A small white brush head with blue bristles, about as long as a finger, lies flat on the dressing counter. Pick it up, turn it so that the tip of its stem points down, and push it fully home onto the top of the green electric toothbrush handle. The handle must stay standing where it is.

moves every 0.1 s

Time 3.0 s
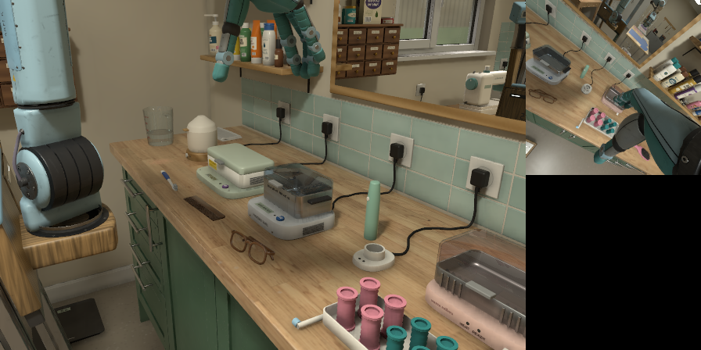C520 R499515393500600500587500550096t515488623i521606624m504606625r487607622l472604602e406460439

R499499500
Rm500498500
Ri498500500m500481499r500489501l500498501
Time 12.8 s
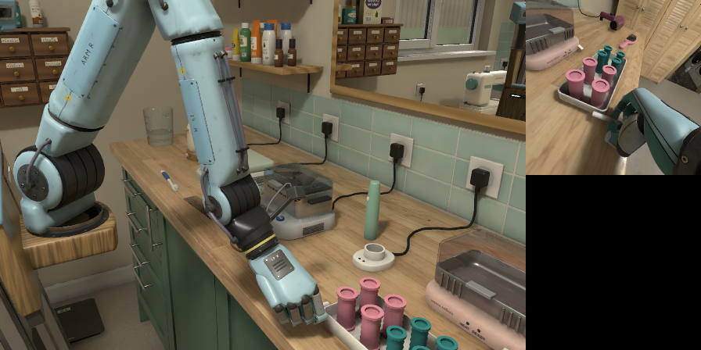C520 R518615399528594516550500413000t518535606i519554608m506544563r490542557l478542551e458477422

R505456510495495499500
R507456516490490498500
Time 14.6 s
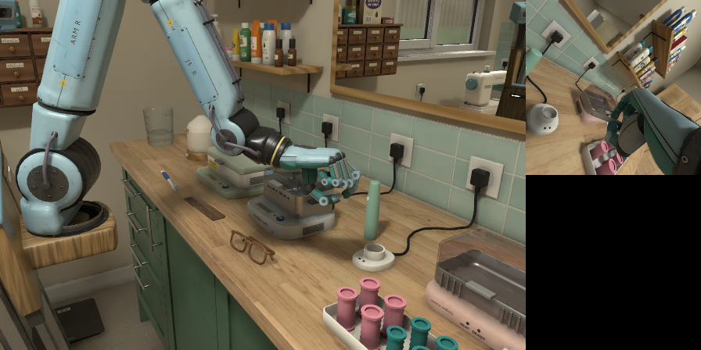C520 R537577431549582471585448494000t518535606i519554608m506545563r490542556l478542551e439466444

R513488526483484496500
R513489526483484496500
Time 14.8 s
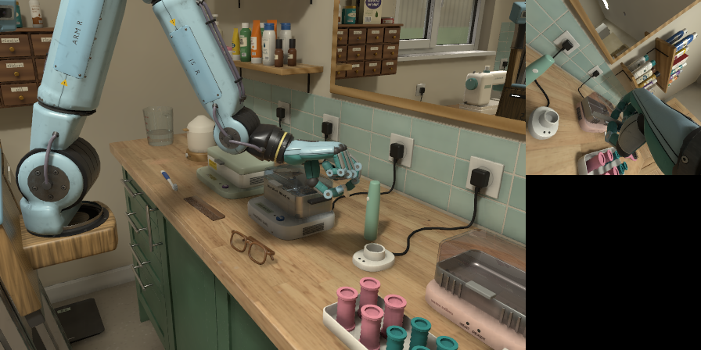C520 R538575435552580468584447503000t518535606i519554608m506545563r490542556l478542551e440467445

R513490526483483496500
R512490525483483497500
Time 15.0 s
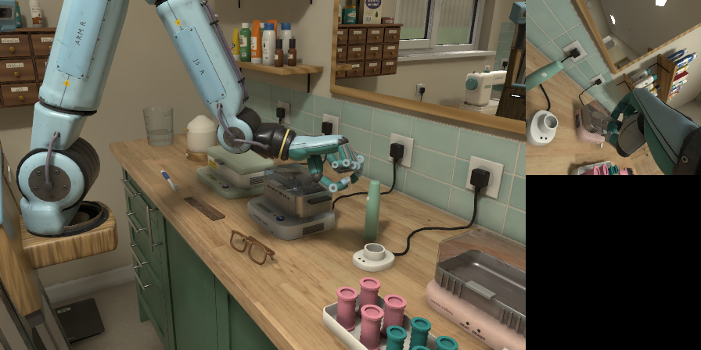C520 R542573440558574465581446520000t518535606i519554608m506545563r490542556l478542551e441467446

R512491525483483497500
R512491525483484497500
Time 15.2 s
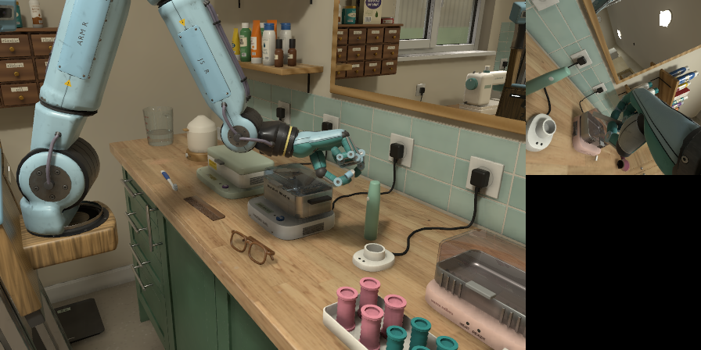C520 R544571444562569464578447534000t518535606i519554608m506545563r490542556l478542551e441467447

R513492525484484496500
R513492525484484496500
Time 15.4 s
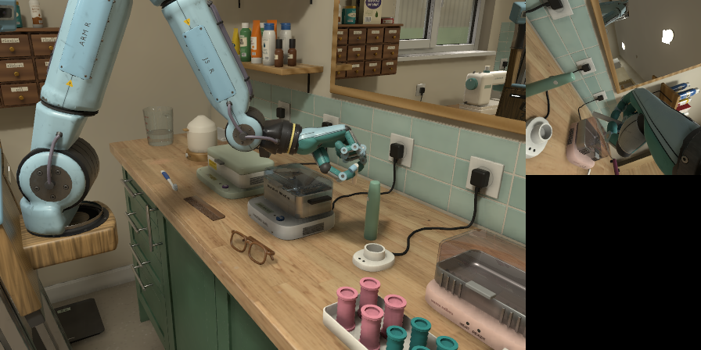C520 R547570448567564463573450546000t518535606i519554608m506545563r490542556l478542551e442468448

R512493525484483496500
R512493525483483497500t501508496r500501499
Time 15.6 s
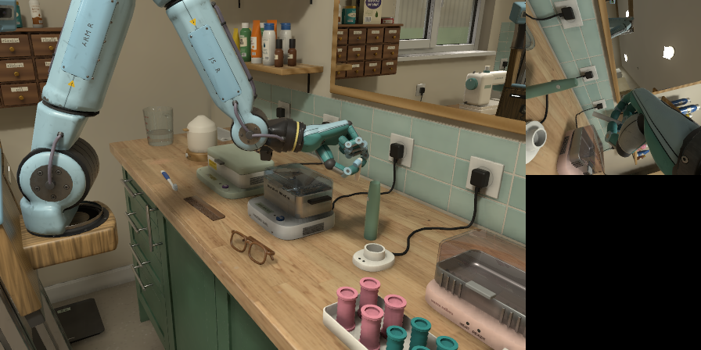C520 R549569453572559464567453557000t518535606i519554608m506545563r490542556l478542551e444468448

R512494524483483497500
R512495523483484497500t501510495i501492495
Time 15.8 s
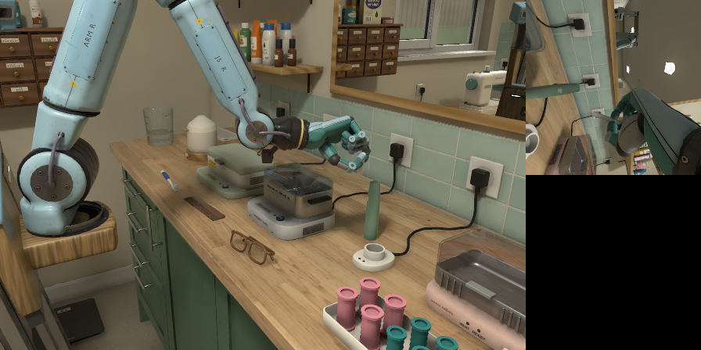C520 R551567457576554465560458568000t518535606i519554608m506545563r490543556l478542551e445469449

R512496523484484497500t501511495i502490495
R512497523484483497500t501507497i501494497
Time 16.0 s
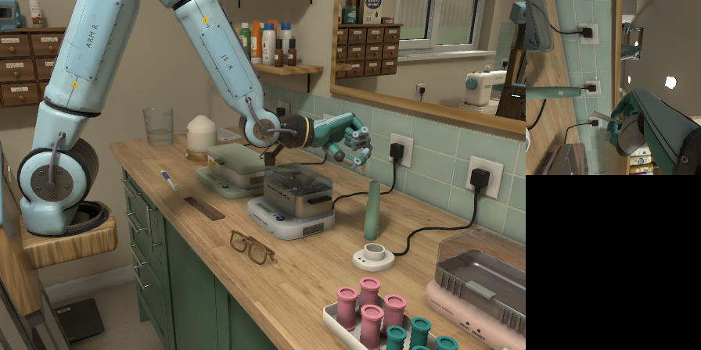C520 R554567461580550467553465577000t518536606i519554608m506545563r490543556l478542551e446469449

R512497523483483497500t501507497
R512498522483483496500i502493496e510504498
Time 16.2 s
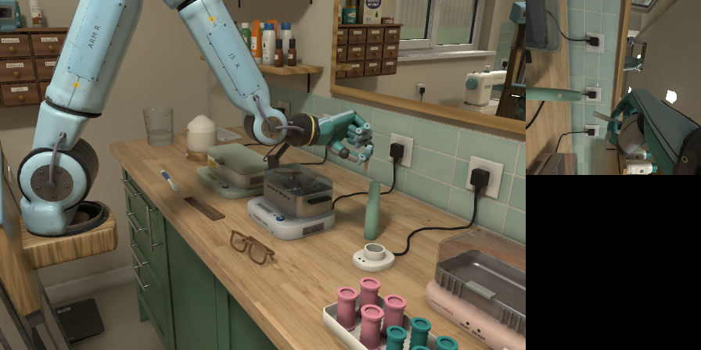C520 R556566465584545471544472585000t518535606i519554608m506545563r490543556l478542551e447470450

R511499522483483496500t501509496i502492495
R511500520484484497500t501511495i502490494
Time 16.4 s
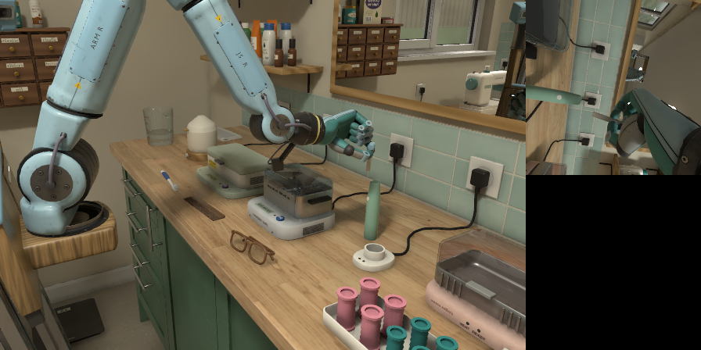C520 R558566469588541475535480591000t518535606i520554608m506545563r490543556l478542551e449471449

R510501518485485497500t502512494i501489493
R508503516487487498500t501508496i500493496
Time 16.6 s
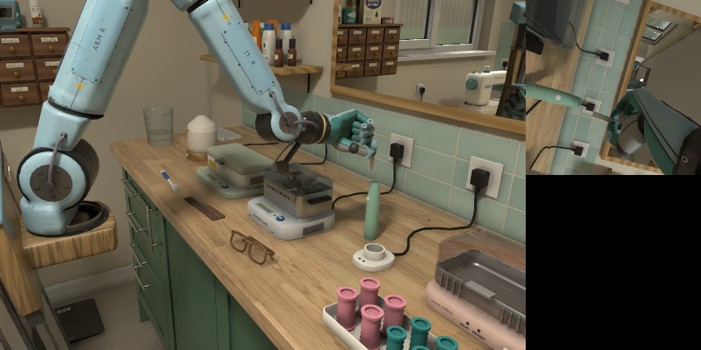C520 R561566472591537479527488596000t518536606i519554608m506545563r490543556l478542551e450471450

R507507514t501506497i501494497
R506508512496496499500
